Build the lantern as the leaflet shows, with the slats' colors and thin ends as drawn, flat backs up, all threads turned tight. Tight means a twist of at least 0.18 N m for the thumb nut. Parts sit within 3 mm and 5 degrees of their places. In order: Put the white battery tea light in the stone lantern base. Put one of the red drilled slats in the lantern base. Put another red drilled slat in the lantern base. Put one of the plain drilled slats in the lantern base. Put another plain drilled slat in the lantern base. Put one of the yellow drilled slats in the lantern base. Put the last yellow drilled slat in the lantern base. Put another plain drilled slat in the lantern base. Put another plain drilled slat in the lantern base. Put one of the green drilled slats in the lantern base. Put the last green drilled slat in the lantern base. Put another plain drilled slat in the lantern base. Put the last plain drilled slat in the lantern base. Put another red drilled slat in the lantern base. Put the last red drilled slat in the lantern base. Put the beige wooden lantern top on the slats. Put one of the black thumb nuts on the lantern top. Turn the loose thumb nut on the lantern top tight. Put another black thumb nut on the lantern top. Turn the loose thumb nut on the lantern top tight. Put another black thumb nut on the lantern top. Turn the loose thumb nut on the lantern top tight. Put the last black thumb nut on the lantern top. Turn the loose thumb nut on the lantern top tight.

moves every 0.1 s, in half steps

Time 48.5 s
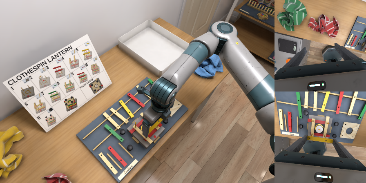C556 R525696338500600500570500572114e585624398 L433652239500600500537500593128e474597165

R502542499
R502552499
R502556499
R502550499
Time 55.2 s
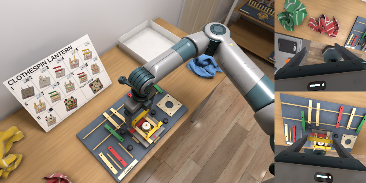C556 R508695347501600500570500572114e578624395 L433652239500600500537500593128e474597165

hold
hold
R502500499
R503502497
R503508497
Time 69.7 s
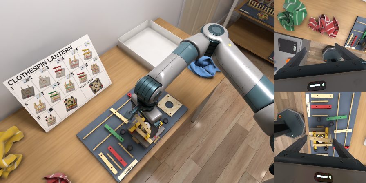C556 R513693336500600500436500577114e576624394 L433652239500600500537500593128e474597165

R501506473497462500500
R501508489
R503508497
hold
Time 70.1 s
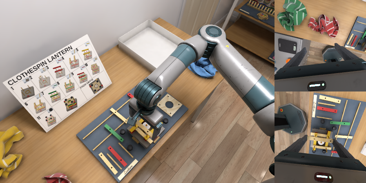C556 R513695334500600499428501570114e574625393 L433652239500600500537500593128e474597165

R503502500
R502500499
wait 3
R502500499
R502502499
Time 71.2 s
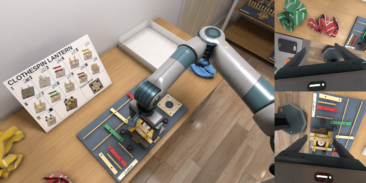C556 R513698334500600499428501570114e574627393 L433652239500600500537500593128e474597165

R502546499501500502500e493522498
R502548499e491518495
R502544499e495518497
R502536499
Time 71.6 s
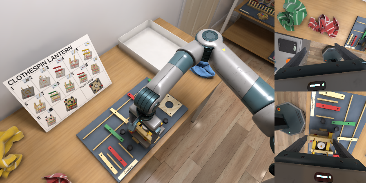C556 R513706334500600500428500570114e574630393 L433652239500600500537500593128e474597165

R502524499
hold
R502504499
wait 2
R502500499500500500510
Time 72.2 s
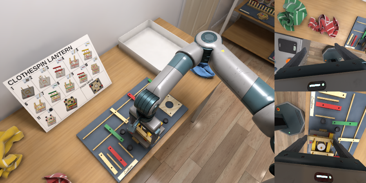C556 R513709334500600500428500570114e574631393 L433652239500600500537500593128e474597165

R502500499500500500508
hold
hold
R502486499
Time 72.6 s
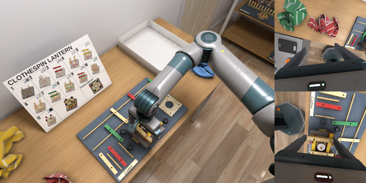C556 R513709334500600499428500570122e574632393 L433652239500600500537500593128e474597165

R502468499
R502442499
R502416499
R486418501501498502500
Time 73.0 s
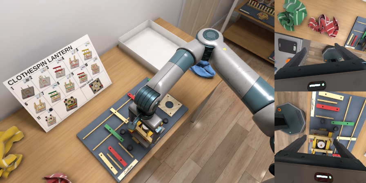C556 R513701334500600499428500570122e574628393 L433652239500600500537500593128e474597165

R457440504504496505500
R417476506507494505500
R377496511510492510500e420496457
R357522511512490511503e411506449
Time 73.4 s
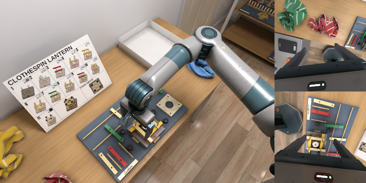C556 R504694335497600502427497568122e567625390 L433652239500600500537500593128e474597165

R360554512511490514500e416524448
R391582509509492511500e432540458
R433600506506496508500e456554469 Le498502507
R468590503
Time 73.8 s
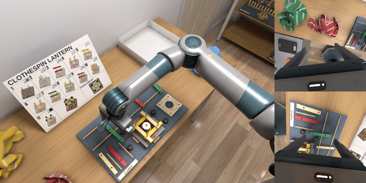C556 R481706337492599507424489564125e555629382 L433652239500600500537500593128e474597165

R491564502
R500534500
R502514499
R503506500
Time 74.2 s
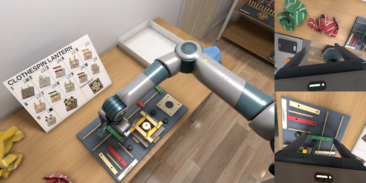C556 R479714337491599508424488564125e554634381 L433652239500600500537500593128e474597165

R502502499501500502500
R503500500
hold
hold
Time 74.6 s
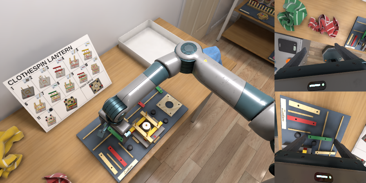C556 R479715337490599508424487564125e554634381 L433652239500600500537500593128e474597165

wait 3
R503498500
hold
hold
R503506500
R501514502
R500522503
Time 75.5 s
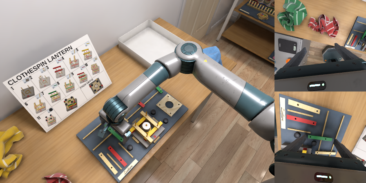C556 R479716338490599508424487564125e554635381 L433652239500600500537500593128e474597165

R498522501
R500518500
R500510500500498500460
R502502499500498500460
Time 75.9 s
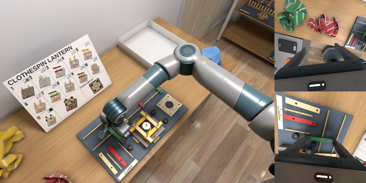C556 R479719338490599508423487563114e554637381 L433652239500600500537500593128e474597165

R503498500500500500460
R503498500498500501490
R503494500498500501490
R503472500500498500490
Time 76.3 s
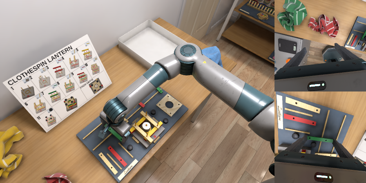C556 R479719338490599508423487563114e554637381 L433652239500600500537500593128e474597165

R508442501502492499500
R525396505502466496500
R547366513502436490500
R571372520503402487500
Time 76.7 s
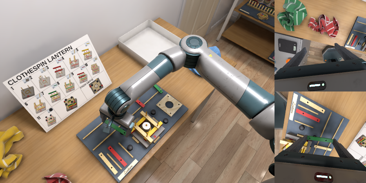C556 R483702339491599507411489544114e558629384 L433652239500600500537500593128e474597165

R588402526502380483500
R598446528502368483500e567468538
R598476528499364483500
R594494526499370486500
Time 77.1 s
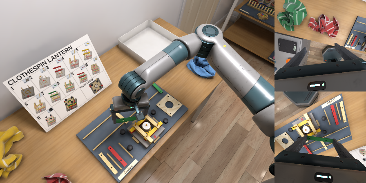C556 R499693344496600503405497470114e569622391 L433652239500600500537500593128e474597165

R584500524495382488500
R562502516496416493500
R539504510498450494500
R518508503500478497500
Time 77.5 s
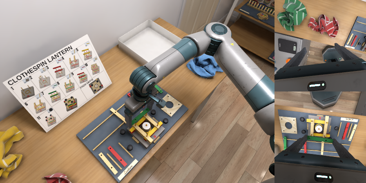C556 R509693347500600500429499430114e579624395 L433652239500600500537500593128e474597165

R506508501
R502508499
hold
R503500497500500500500
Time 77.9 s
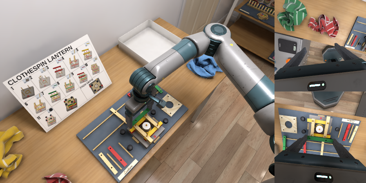C556 R509695347500600500430500429114e579624395 L433652239500600500537500593128e474597165

hold
hold
R502498499
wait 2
R502500499
R499502498
R499508498
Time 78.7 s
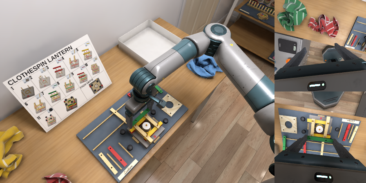C556 R509695347500600500430500428114e579625395 L433652239500600500537500593128e474597165

R499514498
R502532499
R502546499
R502552499e493522498
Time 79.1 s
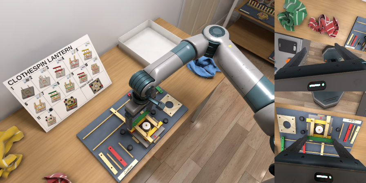C556 R509700347500600500430500428114e579627395 L433652239500600500537500593128e474597165

R502546499
R502532499
R502518499
hold
